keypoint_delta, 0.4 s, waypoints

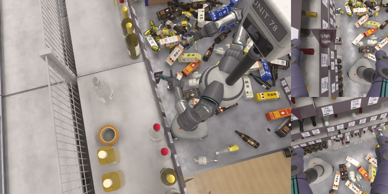R 214 1144 737, -66 75 3, -4 -8 100, 83, tips 0 -50 96, 8 49 97, -8 49 97. L 87 1139 501, -17 73 66, 98 11 13, 83, tips 0 50 96, 8 -49 97, -8 -49 97. Camera 2560, -4 95 31, 100 4 0

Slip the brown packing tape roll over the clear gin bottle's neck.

R500434500 L501435500499500501499500501
